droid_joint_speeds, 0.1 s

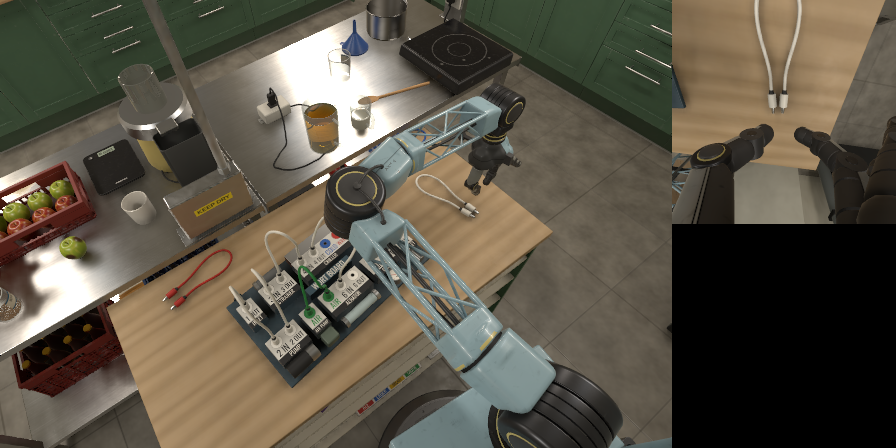R joints -15 81 -87 100 -103 -85 173, 611 -377 134, -8 -2 -100, 22 -97 0, 26, tips 0 -26 176, 30 124 157, 0 24 178, -30 124 158. Torso joints 579. Base. Camera 121 306 1087, 51 -22 -83, -48 -87 -7

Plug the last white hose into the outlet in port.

[0.03, 0.44, 0.03, -0.12, 0.43, -0.05, 0.00, 0.83, 0.000, 0.000, 0.000, 0.000, 0.000, 0.000, 0.000, 0.000, 0.000, 0.000, 0.000, 0.000, 0.054, 0.000, 0.000, 0.00]
